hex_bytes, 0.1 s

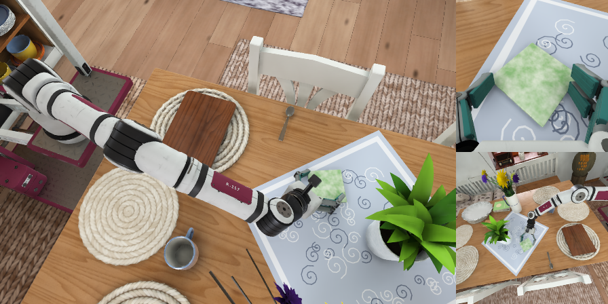R 216 838 257, 63 61 48, 66 -9 -75, 104. Camera 1639, -6 91 40, 100 7 0

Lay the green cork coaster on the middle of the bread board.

81C7D281C7ED7FB817222
